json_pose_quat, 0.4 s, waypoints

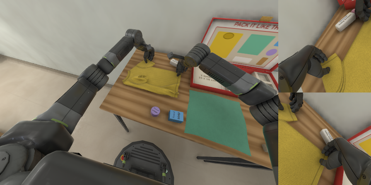R 633 -106 16, -2 1 -100, 100 0 -2, 17, tips 15 31 124, 21 63 125, 4 63 125, -13 64 122, -27 66 110. L 720 105 16, 0 0 -100, -81 59 0, 23, tips 15 -27 124, 21 -65 125, 3 -65 125, -13 -66 122, -28 -68 109. Base. Camera 147 19 455, 53 16 -83, 24 -97 -4
{"right": {"position": [0.633, -0.106, 0.016], "rotation": [0.009, -0.706, -0.708, 0.004], "gripper": 0.017, "thumb": [0.015, 0.031, 0.124], "index": [0.021, 0.063, 0.125], "middle": [0.004, 0.063, 0.125], "ring": [-0.013, 0.064, 0.122], "little": [-0.027, 0.066, 0.110]}, "left": {"position": [0.720, 0.105, 0.016], "rotation": [0.000, -0.453, 0.891, -0.001], "gripper": 0.023, "thumb": [0.015, -0.027, 0.124], "index": [0.021, -0.065, 0.125], "middle": [0.003, -0.065, 0.125], "ring": [-0.013, -0.066, 0.122], "little": [-0.028, -0.068, 0.109]}, "base": [0.000, 0.000, 0.000]}

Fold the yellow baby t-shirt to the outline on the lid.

{"right": {"position": [0.631, -0.107, 0.012], "rotation": [0.011, -0.706, -0.708, 0.007], "gripper": 0.000, "thumb": [0.017, 0.057, 0.115], "index": [0.020, 0.049, 0.121], "middle": [0.005, 0.054, 0.123], "ring": [-0.013, 0.056, 0.122], "little": [-0.027, 0.059, 0.110]}, "left": {"position": [0.718, 0.106, 0.010], "rotation": [-0.002, -0.454, 0.891, 0.002], "gripper": 0.000, "thumb": [0.018, -0.059, 0.113], "index": [0.020, -0.048, 0.120], "middle": [0.005, -0.056, 0.122], "ring": [-0.013, -0.060, 0.122], "little": [-0.028, -0.062, 0.109]}}
